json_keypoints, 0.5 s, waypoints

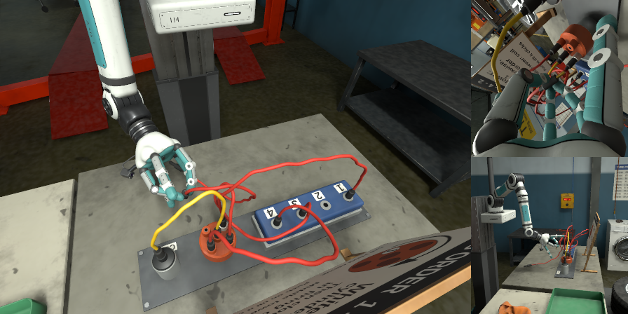R 637 -158 205, 84 31 -46, -30 95 8, 9, tips 0 -12 144, 100 -33 140, 8 10 144, -5 11 144, -95 -31 143. Base. Camera 930 -163 637, -61 26 -75, 36 93 2
{"arm": {"points": [536.6, -194.3, 259.7, 641.3, -171.4, 203.8, 632.5, -143.8, 206.2], "thumb": [0.0, -12.3, 144.4], "index": [99.7, -32.6, 140.1], "middle": [8.5, 9.9, 144.3], "ring": [-5.1, 11.0, 143.7], "little": [-94.7, -30.8, 143.1]}, "base": [0.0, 0.0, 0.000]}

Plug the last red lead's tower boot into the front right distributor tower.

{"arm": {"points": [594.8, -176.9, 198.8, 698.7, -140.0, 150.5, 690.4, -121.8, 150.6], "thumb": [-1.0, 6.8, 132.4], "index": [100.3, -32.7, 139.9], "middle": [-2.3, -5.7, 132.3], "ring": [2.1, -6.3, 131.6], "little": [-94.5, -30.7, 143.2]}}
